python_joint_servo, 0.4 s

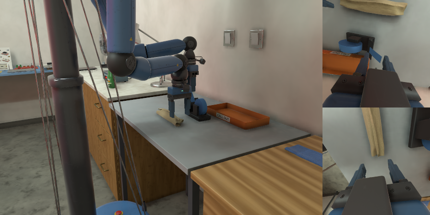R joints -23 -13 103 0 -90 -66, 331 -110 68, 0 0 -100, 100 -1 0, 66. L joints -22 12 87 2 -98 -160, 484 47 134, 0 -4 -100, 4 100 -4, 42. Torso joints 845. Base. Camera -231 -1085 426, 42 86 -28, 90 -44 -2
right.servo_j([-0.401, -0.230, 1.803, -0.003, -1.572, -1.155])
right.gripper.move(0.066)
left.servo_j([-0.380, 0.216, 1.516, 0.034, -1.713, -2.798])
left.gripper.move(0.042)
torso.move(0.845)
base.move(0.000, 0.000, 0.000)

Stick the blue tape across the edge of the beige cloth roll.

left.servo_j([-0.381, 0.214, 1.462, 0.034, -1.656, -2.798])
